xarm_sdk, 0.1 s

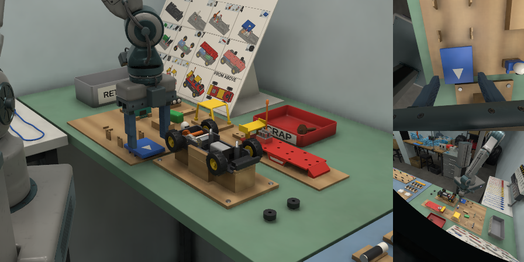R 258 -273 40, 0 0 -100, 52 -85 -1, 66. Base. Camera -752 -260 476, 92 -10 -39, -11 -99 -1
arm.set_servo_cartesian([257.5, -273.2, 39.9, -179.7, 0.1, 31.3])
arm.set_gripper_position(509)
base.move(0.0, 0.0, 0.0)

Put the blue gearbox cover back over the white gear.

arm.set_servo_cartesian([257.4, -273.2, 38.2, -179.7, 0.0, 31.6])
base.move(0.0, -0.1, 0.0)
